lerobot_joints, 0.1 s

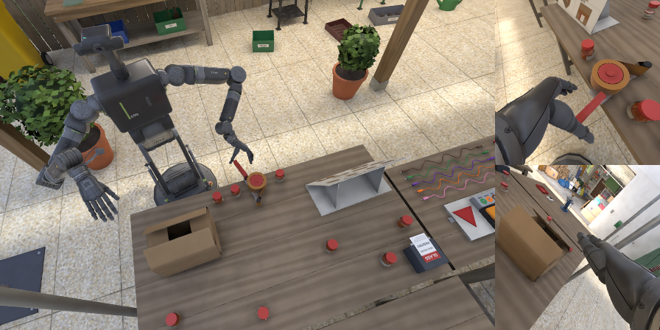R joints 46 53 -18 125 51 -90 33, 466 -272 363, 24 4 -97, 96 12 25, 29, tips 55 104 75, 27 143 97, 5 153 102, -18 145 98, -40 123 86. L joints 27 70 -59 119 22 -67 140, 409 343 72, 37 -37 -85, -37 -90 23, 96, tips 15 12 123, 21 -104 125, 4 -106 126, -13 -107 122, -28 -105 102. Torso joints 375. Base. Camera 1135 19 1281, -48 24 -84, 52 86 -5
{"right_j1.pos": 45.8, "right_j2.pos": 52.8, "right_j3.pos": -17.9, "right_j4.pos": 124.8, "right_j5.pos": 51.4, "right_j6.pos": -90.5, "right_j7.pos": 33.3, "right_grip.pos": 31, "right_thumb_x.pos": 55.5, "right_thumb_y.pos": 103.6, "right_thumb_z.pos": 74.6, "right_index_x.pos": 26.5, "right_index_y.pos": 143.2, "right_index_z.pos": 97.1, "right_middle_x.pos": 4.5, "right_middle_y.pos": 152.9, "right_middle_z.pos": 102.2, "right_ring_x.pos": -17.8, "right_ring_y.pos": 144.8, "right_ring_z.pos": 97.5, "right_little_x.pos": -39.7, "right_little_y.pos": 122.9, "right_little_z.pos": 85.6, "left_j1.pos": 27.3, "left_j2.pos": 70.4, "left_j3.pos": -58.9, "left_j4.pos": 119.1, "left_j5.pos": 22.4, "left_j6.pos": -67.1, "left_j7.pos": 140.4, "left_grip.pos": 100, "left_thumb_x.pos": 14.9, "left_thumb_y.pos": 12.2, "left_thumb_z.pos": 122.9, "left_index_x.pos": 20.8, "left_index_y.pos": -104.2, "left_index_z.pos": 124.7, "left_middle_x.pos": 3.8, "left_middle_y.pos": -105.9, "left_middle_z.pos": 125.6, "left_ring_x.pos": -12.7, "left_ring_y.pos": -106.8, "left_ring_z.pos": 121.8, "left_little_x.pos": -28.3, "left_little_y.pos": -104.8, "left_little_z.pos": 102.0, "t1.pos": 375.1, "forward.pos": 0.0, "left.pos": 0.0, "turn_left.pos": 0.0}

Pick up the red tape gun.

{"right_j1.pos": 45.8, "right_j2.pos": 52.8, "right_j3.pos": -17.9, "right_j4.pos": 124.8, "right_j5.pos": 51.4, "right_j6.pos": -90.5, "right_j7.pos": 33.3, "right_grip.pos": 30, "right_thumb_x.pos": 55.8, "right_thumb_y.pos": 103.4, "right_thumb_z.pos": 74.6, "right_index_x.pos": 26.2, "right_index_y.pos": 143.9, "right_index_z.pos": 96.5, "right_middle_x.pos": 4.5, "right_middle_y.pos": 153.0, "right_middle_z.pos": 102.2, "right_ring_x.pos": -17.8, "right_ring_y.pos": 144.8, "right_ring_z.pos": 97.6, "right_little_x.pos": -39.7, "right_little_y.pos": 122.9, "right_little_z.pos": 85.8, "left_j1.pos": 27.3, "left_j2.pos": 69.7, "left_j3.pos": -59.0, "left_j4.pos": 118.7, "left_j5.pos": 22.0, "left_j6.pos": -67.2, "left_j7.pos": 140.3, "left_grip.pos": 100, "left_thumb_x.pos": 15.0, "left_thumb_y.pos": 9.7, "left_thumb_z.pos": 123.9, "left_index_x.pos": 20.8, "left_index_y.pos": -103.4, "left_index_z.pos": 125.1, "left_middle_x.pos": 3.7, "left_middle_y.pos": -105.0, "left_middle_z.pos": 125.6, "left_ring_x.pos": -12.6, "left_ring_y.pos": -106.1, "left_ring_z.pos": 121.9, "left_little_x.pos": -28.4, "left_little_y.pos": -104.4, "left_little_z.pos": 102.1, "t1.pos": 375.1, "forward.pos": 0.0, "left.pos": 0.1, "turn_left.pos": 0.0}
